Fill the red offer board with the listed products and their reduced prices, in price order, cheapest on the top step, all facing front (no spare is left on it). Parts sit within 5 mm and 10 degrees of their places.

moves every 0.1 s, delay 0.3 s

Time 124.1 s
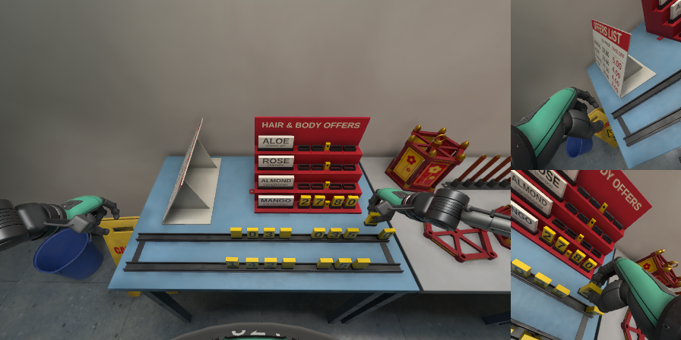C546 R586633336501600500502500600007t516535624i523557625m507557625r491540558l479540553e626547246 L406621319500600501498501400005t515461624i521418625m506463572r490460566l478461560e371531228 E500546

R459500540i499494498l500501499e477526540
R459500539502500500500t500511497i500495498m499495498r499501499e473524540
R459500538r500502499
R459500539
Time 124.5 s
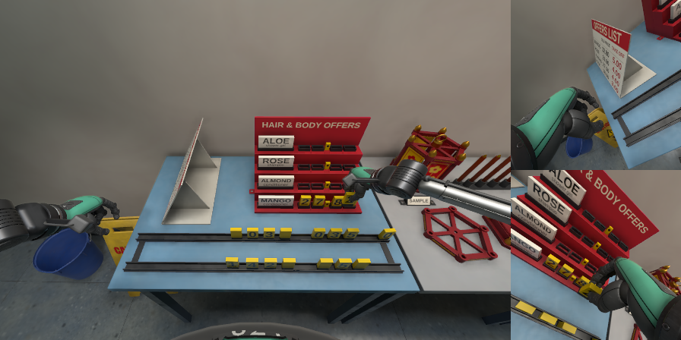C546 R569630351501600500502500600007t515535624i523557625m506557625r490541557l479541551e618558260 L406621319500600501498501400005t515461624i521418625m506463572r490460566l478461560e371531227 E500546

R460502538502500500500
R466508532t501510497
R475513524t501509497i499496499
R487511513m500495498
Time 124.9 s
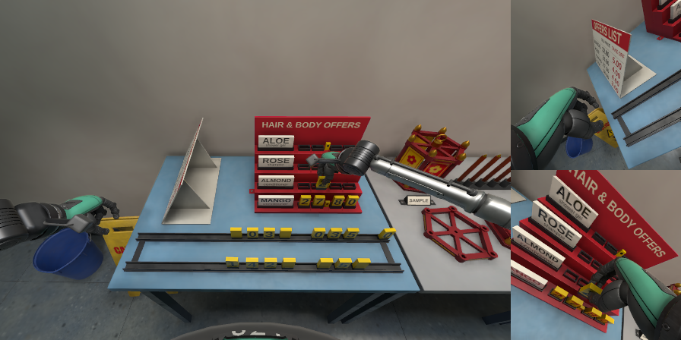C546 R552630368501600502502498600007t515535624i524557625m506557625r490543556l478542551e604567276 L406620319500600501498501400005t515461624i521418625m506463572r490460566l478461560e371531227 E500546

R496506504t500508497
R501503499
hold
hold
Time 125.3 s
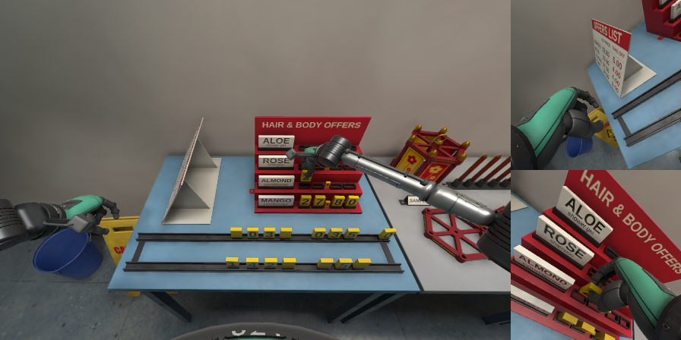C546 R546634374501600503502497600008t515535624i524557625m506557625r490543556l478542551e596570282 L406621319500600501498501400005t515461624i521418625m506463572r490460566l478461560e371531227 E500546

Rt501510497i499495498
Rt501511497
R500504500i499494498m500494497
R501508499t501512496
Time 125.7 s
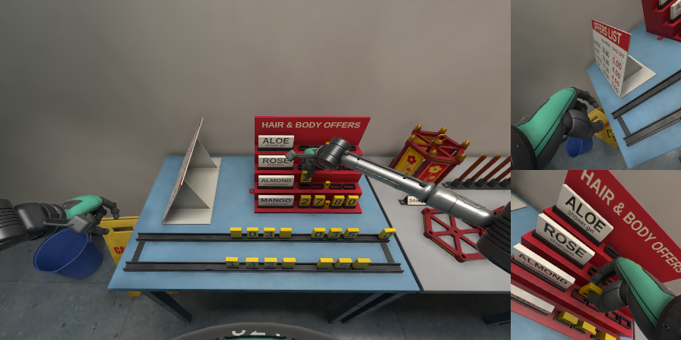C546 R546635374501600503502497600008t515534624i524557625m506557625r490543556l478542551e596570282 L406620319500600501498501400005t515461624i521418625m506463572r490460566l478461560e371531227 E500546

R501510499
R500509500
R499509500t500511497i499495498
R499509500500499500500
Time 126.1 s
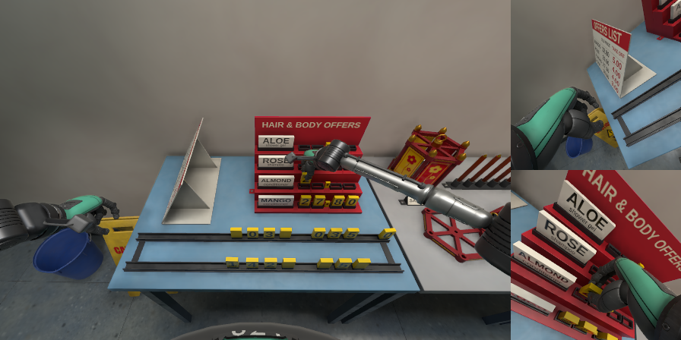C546 R546638374501600503502497600007t515535624i524557625m507557625r490543556l478542551e596571281 L406620319500600501498501400005t515461624i521418625m506463572r490460566l478461560e371531227 E500546

R500507500
R501504500499499499500
Rt501511497i499496499m499496499
hold
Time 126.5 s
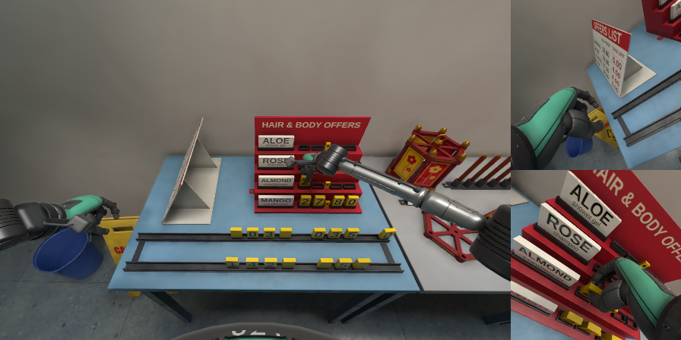C546 R546640374501600503501497600007t515534624i524556625m507556625r490543556l478542551e595572281 L406620319500600501498501400005t515461624i521418625m506463572r490460566l478461560e371531227 E500546

Rt501510497
R501505499t500509497
Rt500507498i499497499m500498499
Rt500502500i500499500m500499500
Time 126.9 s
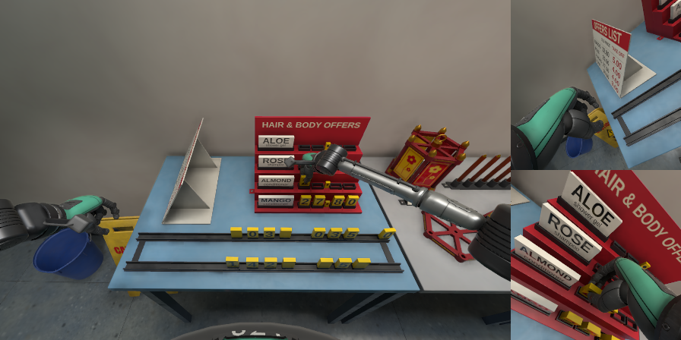C546 R545640375501600503500497600007t515534624i524557625m506556625r490543556l478542551e595572282 L406620319500600501498501400005t515461624i521418625m506463572r490460566l478461560e371531228 E500546

R501504499t500499500i500501500m500501500
Rt500499500i500502500m500502500
Rt500499500i500502500m500503500
Rt500498500i500503500m500504501
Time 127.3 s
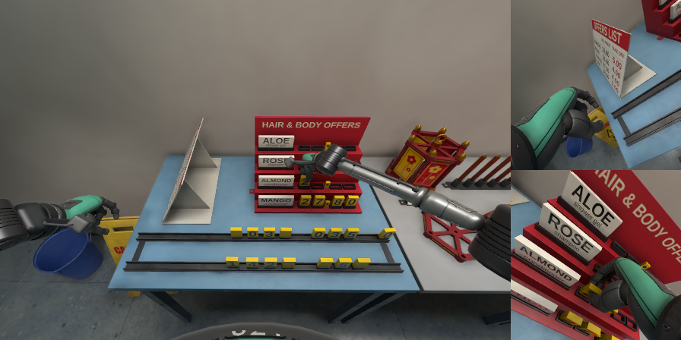C546 R545641375502600503500497600009t515533625i524557626m506556625r490543556l478542551e595572282 L406620319500600501498501400005t515461624i521418625m506463572r490460566l478461560e371531228 E500546

Rt500495500i500507500m500510501r500499501l500499501
Rt500491499i500510500m500515501r500499502l501497503
Rt500494500m500517501r500498506l500499504
R502503501t500497500m500518502r500499504l500499504
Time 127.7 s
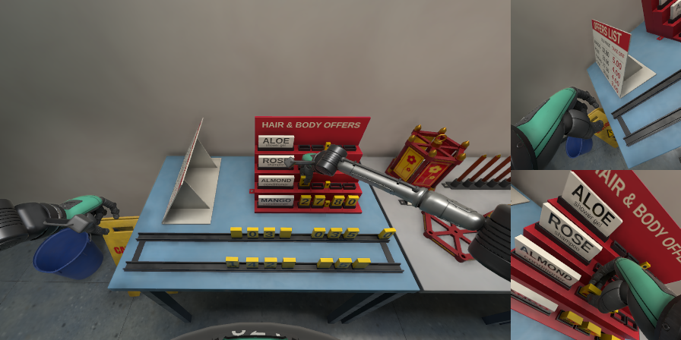C546 R545641374501600503500497600013t515531625i523560625m506557624r490543556l478542551e595572282 L406620319500600501498501400005t515461624i521418625m506463572r490460566l478461560e371531228 E500546

Ri501506500m501518503l500500506
Rm501517504r500498503
R502503504i501505501m501517505r500498503
R501498504i500505501m501517505r500499503
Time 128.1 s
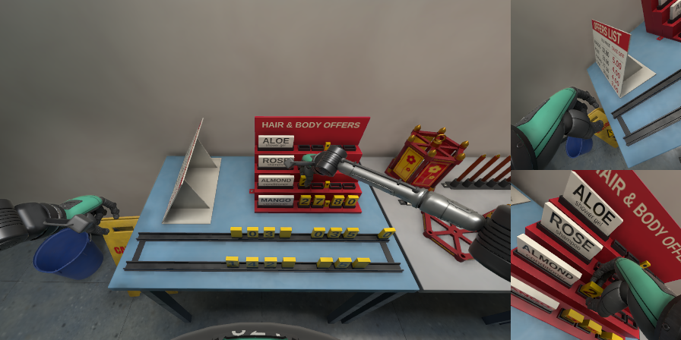C546 R545641374501600503500497600026t515524624i523566625m506563622r490541561l478540555e595573282 L406620319500600501498501400005t515461624i521418625m506463572r490460566l478461560e371531228 E500546

R501492503i500506502m501518506r500500502e503493502
R501484503m501517505
R502476502i500502500r500501502
R503478497i500498499m500507501
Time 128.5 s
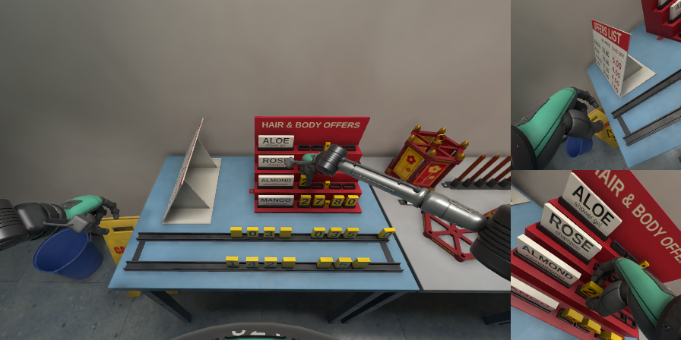C546 R545640374502600503500497600030t515524624i524569625m506568624r490539564l478539559e595572282 L406620319500600501498501400005t515461624i521418625m506463572r490460566l478461560e371531228 E500546

R505486489i500497499m499491498
R510497476i500497500m499487498
R516507463m500489498
R520513457499501501500m500494499
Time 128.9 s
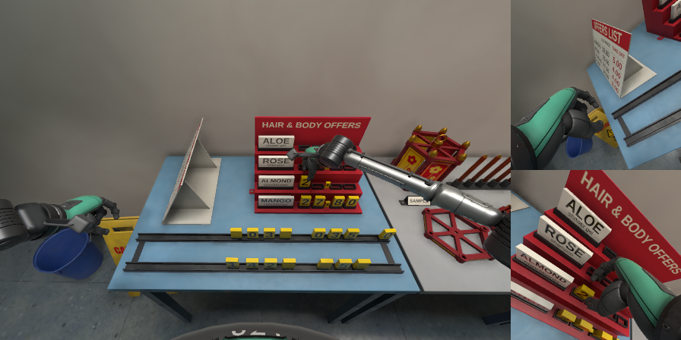C546 R546632372502600502500498600038t515524624i524571625m507582628r490540566l478539559e598569281 L406621319500600501498501400005t515461624i521418625m506463572r490460566l478461560e371531227 E500546

R521515456
R520515456498500500500e525490471
R519516456e522487473
R519516457
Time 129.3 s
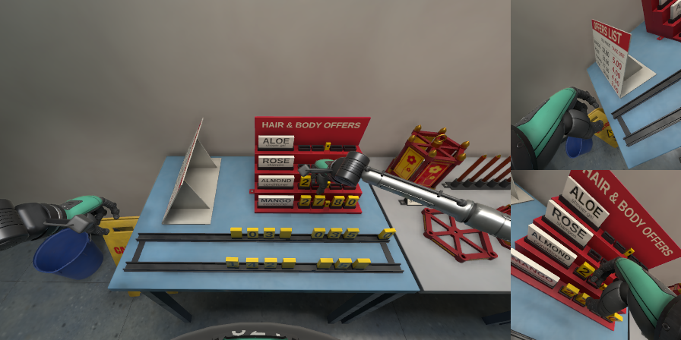C546 R553635358501600502501498600030t515524624i524569626m506570626r490540566l478539559e607568272 L406621319500600501498501400005t515461624i521418625m506463572r490460566l478461560e371531228 E500546

R519517458499500501500
R515520466
R510521477499500500500
R505515489
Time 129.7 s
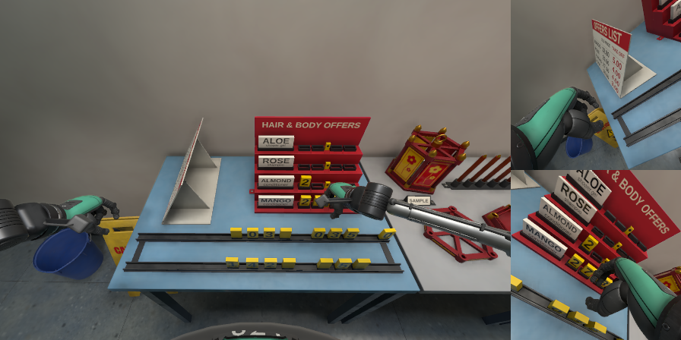C546 R561642339501600501501499600030t515524624i524569626m506569626r490540566l478539559e617563259 L406621319500600501498501400005t515461624i521418625m506463572r490460566l478461560e371531227 E500546

R502507498
R500502501
hold
hold
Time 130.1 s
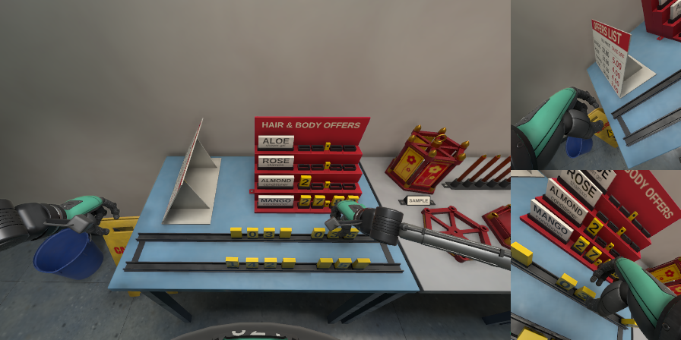C546 R564649331501600500501500600030t515524624i524569626m506569626r490540566l478539559e619562253 L406621319500600501498501400005t515461624i521418625m506463572r490460566l478461560e371531228 E500546

R500510500499501500500t500503500i500497500m500497500
R499519500t500508500i500491500m500491500
R499519500t500507500i500493500m500494500
R500511500t500507499i500496499m500496499r500500499
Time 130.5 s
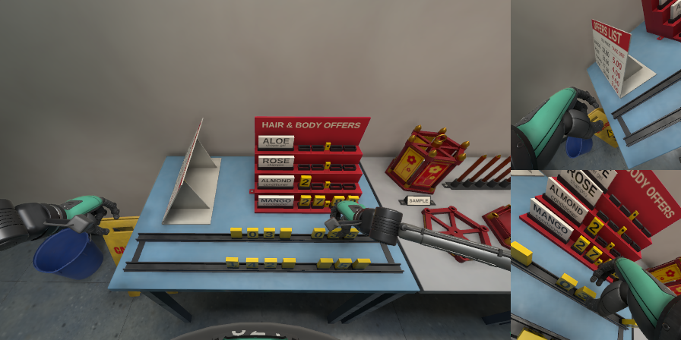C546 R564649331501600500501500600030t515524624i524569626m506569626r490540566l478539559e619562253 L406621319500600501498501400005t515461624i521418625m506463572r490460566l478461560e371531228 E500546

Rt500501500i500497500m500497500r499500500
Rt500504500i500496500m500495500
R500500500
R500500500t500502499i500498499m500498499
